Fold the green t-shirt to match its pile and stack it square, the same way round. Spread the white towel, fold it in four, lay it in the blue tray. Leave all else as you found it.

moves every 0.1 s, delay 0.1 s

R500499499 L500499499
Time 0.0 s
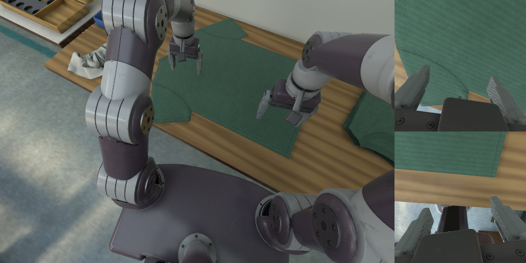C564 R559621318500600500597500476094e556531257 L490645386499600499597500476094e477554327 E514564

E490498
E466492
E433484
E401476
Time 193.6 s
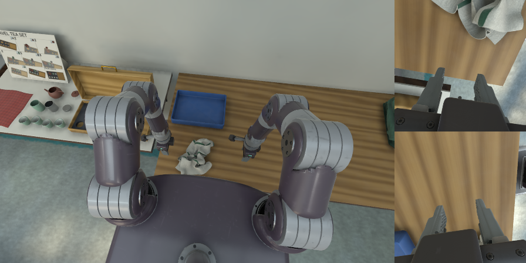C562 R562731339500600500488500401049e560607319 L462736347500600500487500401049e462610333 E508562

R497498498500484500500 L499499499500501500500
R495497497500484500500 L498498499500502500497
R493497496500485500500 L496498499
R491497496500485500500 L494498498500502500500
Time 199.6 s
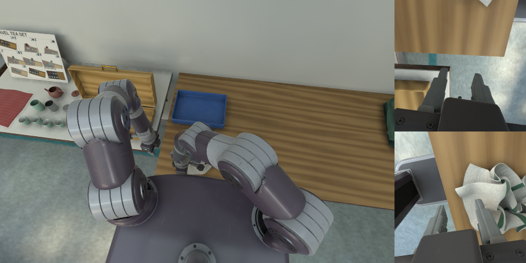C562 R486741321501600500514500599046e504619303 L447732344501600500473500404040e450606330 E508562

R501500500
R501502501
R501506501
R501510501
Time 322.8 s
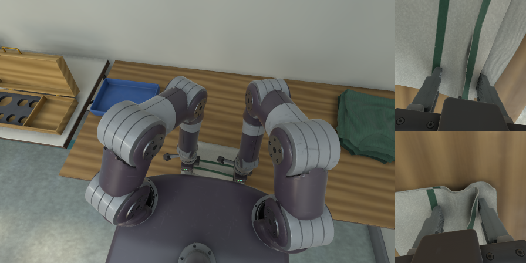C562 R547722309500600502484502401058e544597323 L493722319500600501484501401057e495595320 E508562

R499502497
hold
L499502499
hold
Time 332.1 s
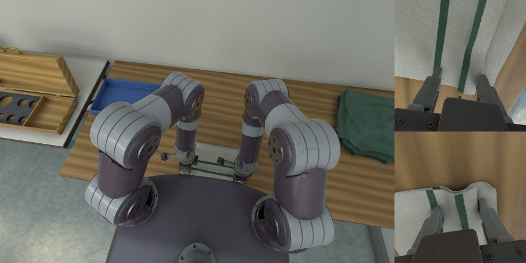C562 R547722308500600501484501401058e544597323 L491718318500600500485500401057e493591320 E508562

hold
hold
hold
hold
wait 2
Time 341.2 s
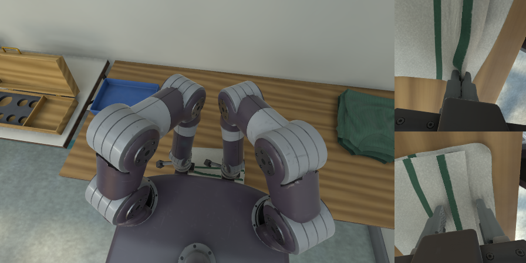C562 R533720305500600500484500401045e527596318 L487716309500600500484500401006e494590317 E508562

R499500497500500500494
R499499496
R500499496500500500494
R500500496
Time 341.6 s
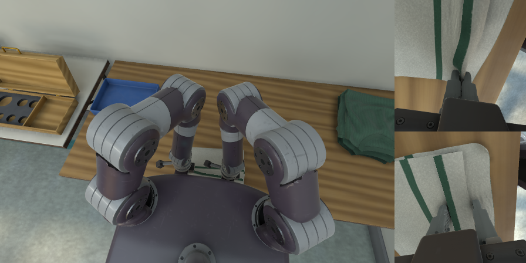C562 R533721304500600500484500401039e527596317 L487716309500600500484500401006e494590317 E508562

R500500496500500500495
R499499497
R499498497500500500496
R500498496
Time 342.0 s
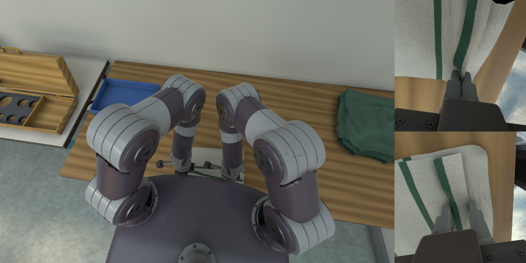C562 R533721303500600500484500401028e526596317 L487716309500600500484500401006e494590317 E508562

hold
R500499498
hold
hold
hold
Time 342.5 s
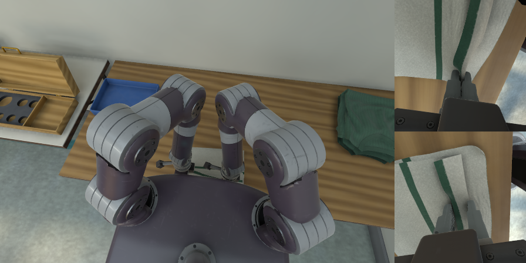C562 R533720302500600500484500401024e526596317 L487716309500600500484500401006e494590317 E508562

hold
R500499498500500500496
R499498497500500500490
R499497496500500500490
R500497496
hold
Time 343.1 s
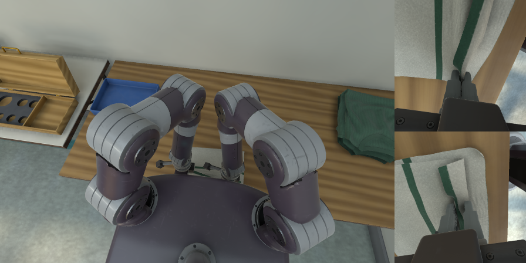C562 R533720301500600500484500401015e525595316 L487716309500600500484500401006e494590317 E508562

Re501499494
R499499499501500500495e501498492
R499498498e500497492
R500497496500500500493e499497495
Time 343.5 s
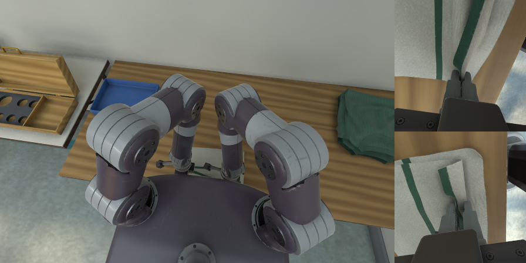C562 R532719301500600500484500401014e525594314 L487716309500600500484500401006e494590317 E508562

R500497496e499498498
R500498496500500500494e498498498
R499498497500500500494e498498498
R499497498500500500494e498498499
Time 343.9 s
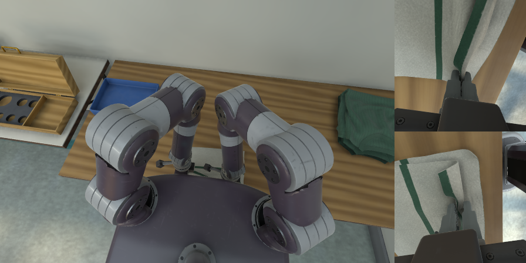C562 R532718300500600500484500401012e525593313 L487716309500600500484500401006e494589317 E508562

R500498498e499498499
R500498498
R500498498
hold
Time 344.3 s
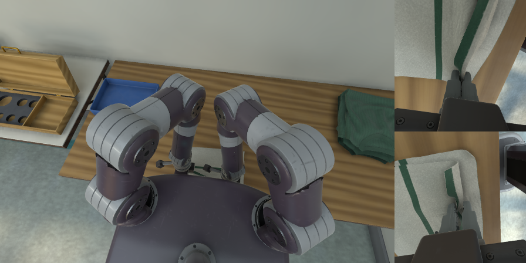C562 R532717299500600500484500401012e525592312 L487716309500600500484500401006e494590317 E508562

hold
hold
L500499500
R500500501 L500499502 B498500500
R501500504 L501500505 B495500500
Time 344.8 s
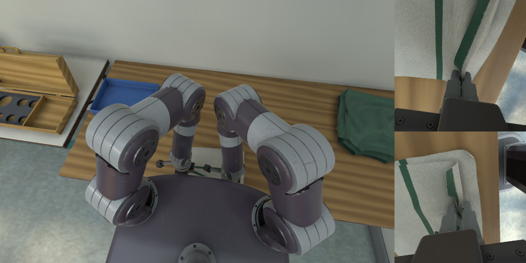C562 R532717299500600500484500401012e525592312 L487716309500600500484500401006e493590317 E508562

R501499506 L501500506 B492500500
R501499508 L502499508 B490500500
R501499510 L502499510 B489500500
R502499512 L502499512 B487500500
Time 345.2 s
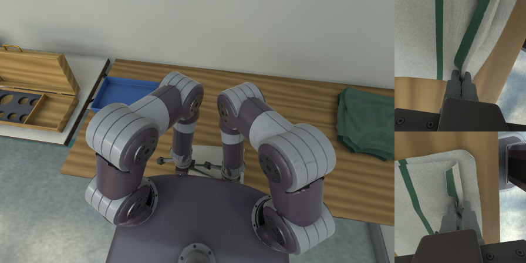C562 R533717302500600500484500401012e527592314 L488716313500600500484500401006e493589319 E508562

R502500514 L502499514 B486500500
R502500514 L503499514 B485501500
R502499514 L503499513 B485501500
R502499514 L502499513501500500500 B485500500
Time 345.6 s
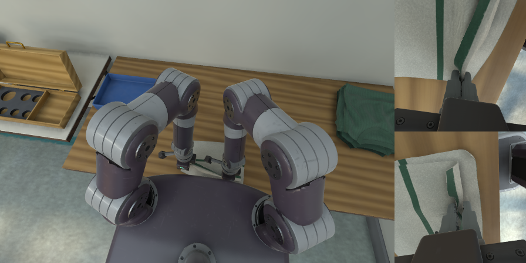C562 R534717308500600500484500401012e530591317 L489716319500600500484500401006e491589322 E508562

R502500513 L502500513 B486500500
R503500513 L503500513 B486500500
R502499512 L502499512 B487500500
R501499509 L501499509 B490500500
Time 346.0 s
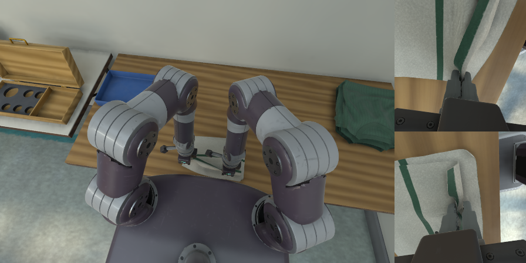C562 R535717315500600500484500401012e533591319 L490716325500600500484500401006e490589324 E508562

R501499507 L501499507 B492500500
R501500506 L501499506 B494500500
R500500503 L501499503 B496500500
hold
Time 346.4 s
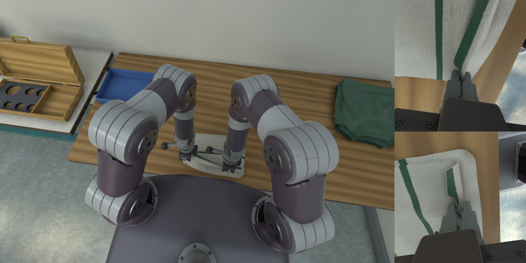C562 R535717318500600500484500401012e534591319 L490716329500600500484500401006e489589324 E508562

R500499499
hold
hold
R500500498500500500509 L500500498500500500510
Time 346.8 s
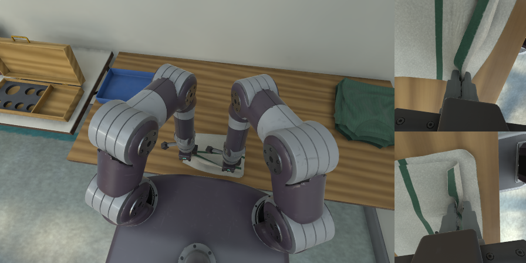C562 R535717318500600500484500401012e534591319 L490716329500600500484500401006e489589324 E508562

R500501498500500500510 L500500497
R500502498 L499501495
R499502497 L499501494
R500501496 L499501492
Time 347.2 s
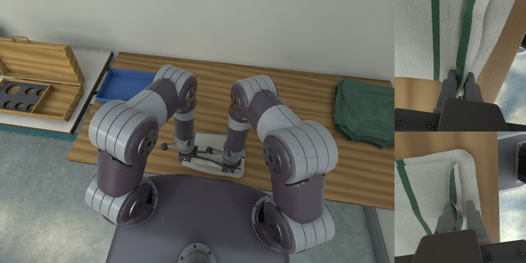C562 R535718317500600500484500401022e534592319 L490716327500600500484500401016e489590324 E508562

R500499495500500500503 L498501491500500500504
R501499493 L497501489
R502499490 L497501488
R502499489 L497501487
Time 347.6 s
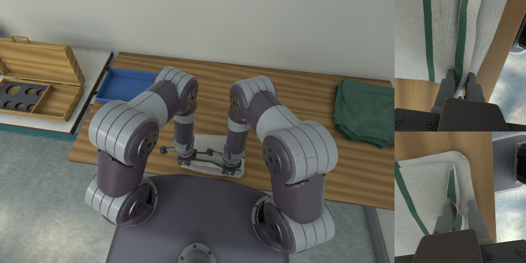C562 R535718315500600500484500401025e534592319 L489717323500600500484500401020e490590323 E508562

R502499490 L497500487500500500503
R502499490 L497499487
R502499488500500500504 L497499486
R502499488 L497500486
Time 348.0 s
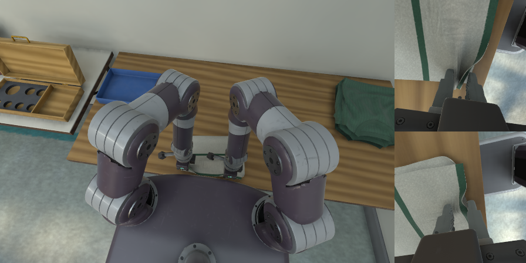C562 R536718311500600500484500401025e534592318 L488717318500600500484500401023e491590321 E508562

R502498489500500500505 L497499487500500500503
R502498490 L497499488
R502497490 L498498491
R503494492 L499495493
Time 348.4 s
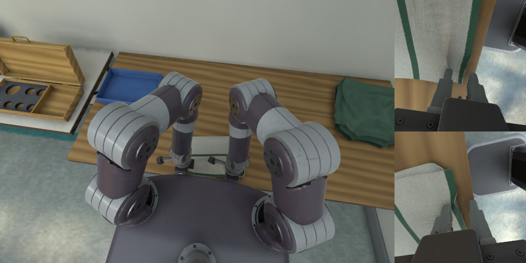C562 R537718306500600500484500401030e533592317 L487717313500600500484500401026e492591320 E508562

R503490494 L499491494500500500503
R503487496 L499487495
R502485496 L499485496
R502486497 L500487498
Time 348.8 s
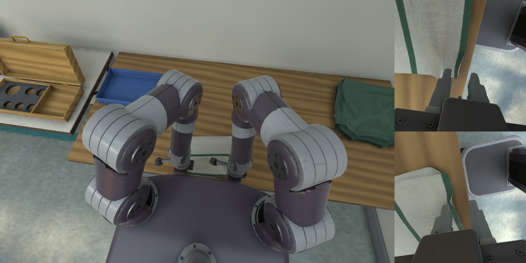C562 R538713304500600500484500401030e534588316 L487713311500600500484500401029e492587318 E508562

R501489498 L500490498
L500494498
hold
R500499499
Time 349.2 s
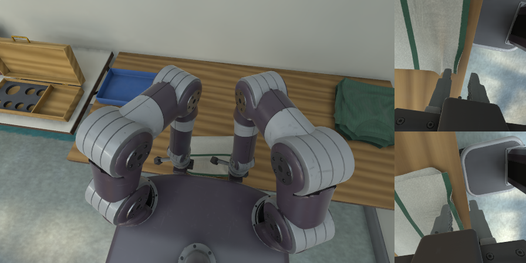C562 R539709304500600500484500401030e535584315 L487709310500600500484500401029e491583317 E508562

hold
R500499499500499500503 L500499500500500500503
R501499499500496500500 L500500502500498500500
R502498501500493500503 L501502505500497500504
R503496502500492500500 L503505509500497500500
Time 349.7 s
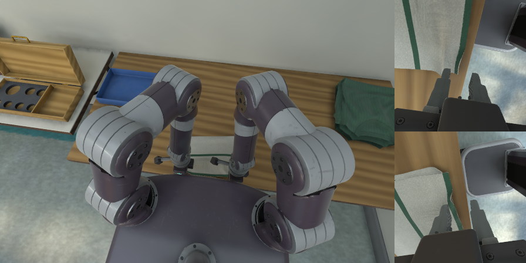C562 R539709304500600500488500401036e536584315 L487710311500600500486500401033e491583317 E508562

R504494503500492500504 L503506513500497500500
R505493504500492500500 L503507514500496500500
R506492505500491500503 L504508514501496500503
R507490506501491500500 L503508510501497500500
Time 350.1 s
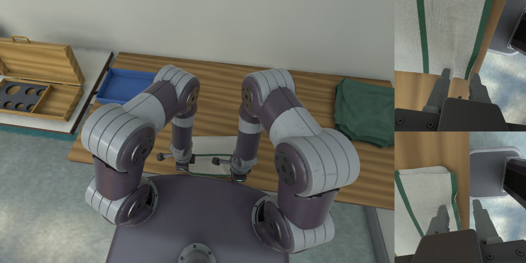C562 R542706306500600500503500400043e539580314 L488713318500600500492500400036e490587320 E508562

R507490506501491500503 L502508507500497500500
R507490506500492500500 L501509504
R508490507500492500504 L500510500
R508490507500491500500 L500510499
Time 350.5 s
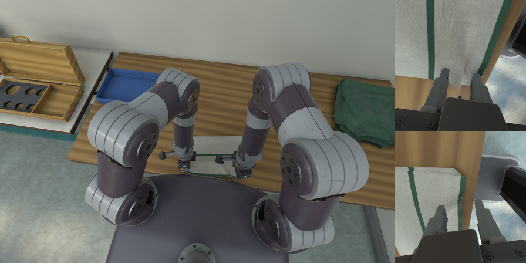C562 R544702309500600500514500401050e543577314 L489717320500600500495500400036e490590322 E508562

R507490506500491499503 L500509499
R506491504500492499500 L500507500
R506492504500492500503 L500505500501500500507
R505494504500492500500
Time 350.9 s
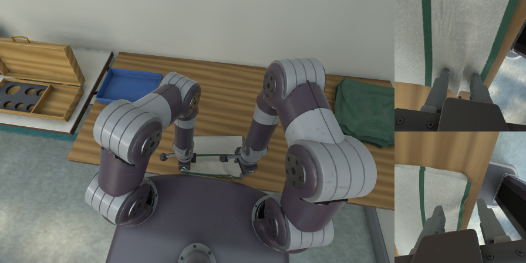C562 R548698311500600500527500404056e547572313 L489721320500600500495500400036e491594323 E508562

R504495503500491500500 L499501500500500500513
R503496501500489500500 L499502500
R502496500500488500500 L499502500500500500508
R502497500500487500500
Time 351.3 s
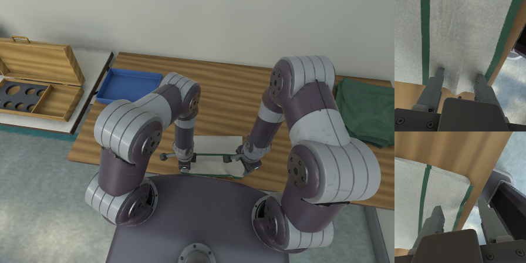C562 R549697313500600500542500409056e549570312 L489721321500600500495500400056e491594323 E508562

R502497501500487499503 L500502500500500500508
R502497501500487499500
R501497500500487500500 L500501501500500500508
R502497499500487500500
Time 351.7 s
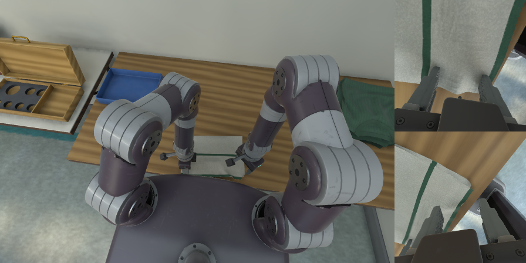C562 R551696313500600500559500419059e550569311 L489721321500600500495500400071e491594323 E508562

R502497500500487500500 L500500500
R501498500500487500500 L499495501
R501498500500487500503 L499488501
R501498499500488500500 L499481500
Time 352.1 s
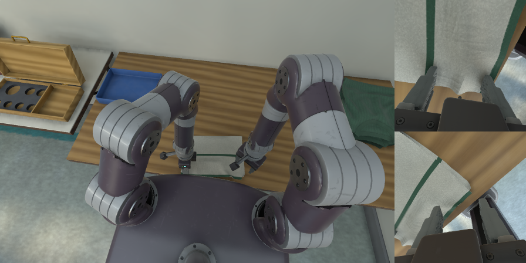C562 R551695313500600500574500432061e551568311 L489720322500600500495500400072e490593323 E508562

R501498499500487500500 L499476499
R500499499500487500500 L499478499
R500499499500488500500 L499483500
R500499499500493500500 L499491500500500500500
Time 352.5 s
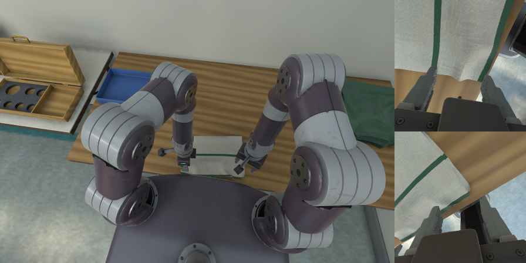C562 R552694314500600500586500448062e552568311 L489711322500600500495500400072e489585321 E508562

hold
hold
R498500501500493500500 L501498502500505500500
R496500504500485500500 L503497507500510500500
